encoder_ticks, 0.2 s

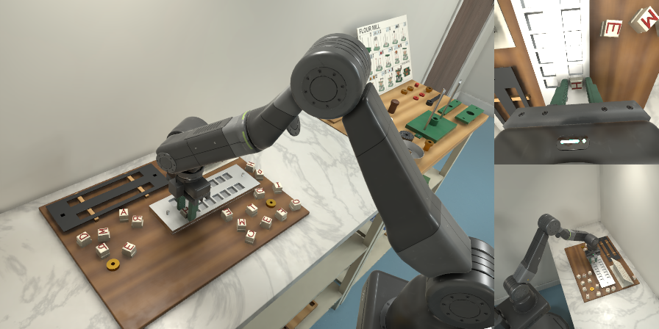R joints 3 55 72 0 53 -67, 636 -94 864, 0 0 -100, -90 44 0, 34. Torso joints 478. Base. Camera 353 530 1588, 18 -76 -63, -93 -34 14
2080,2672,2873,2047,2649,1289,34,478,0,0,2048

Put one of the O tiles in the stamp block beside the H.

2080,2665,2875,2047,2653,1288,34,478,0,0,2048
